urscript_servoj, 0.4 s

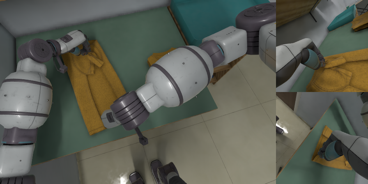R joints 69 31 -102 127 30 -78 18, 387 15 56, 25 -44 -87, 23 89 -39, 0, tips 17 51 153, 31 55 152, 5 61 154. L joints 39 24 -30 85 65 -52 -42, 746 58 74, 21 -24 -95, -49 81 -31, 0, tips 21 -48 154, 27 -65 155, 6 -59 154. Torso joints 553. Base. Camera 212 43 721, 34 -17 -93, -42 -91 2
servoj([1.2121, 0.5456, -1.7822, 2.2212, 0.5233, -1.3673, 0.3101]) # right
rq_move(255) # right
set_thumb([0.017, 0.051, 0.153]) # right
set_index([0.031, 0.055, 0.152]) # right
set_middle([0.005, 0.061, 0.154]) # right
servoj([0.6773, 0.4186, -0.5322, 1.4854, 1.1398, -0.9129, -0.7372]) # left
rq_move(255) # left
set_thumb([0.021, -0.048, 0.154]) # left
set_index([0.027, -0.065, 0.155]) # left
set_middle([0.006, -0.059, 0.154]) # left
set_torso([0.553])
set_base([0.000, 0.000, 0.0000])

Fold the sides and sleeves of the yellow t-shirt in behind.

servoj([1.2174, 0.4676, -1.8041, 2.1768, 0.5318, -1.4332, 0.2855]) # right
set_thumb([0.024, 0.078, 0.142]) # right
set_index([0.028, 0.043, 0.147]) # right
set_middle([0.007, 0.052, 0.149]) # right
servoj([0.6536, 0.4452, -0.4969, 1.4609, 1.2293, -0.9040, -0.8062]) # left
set_thumb([0.024, -0.077, 0.142]) # left
set_index([0.029, -0.043, 0.147]) # left
set_middle([0.007, -0.051, 0.149]) # left
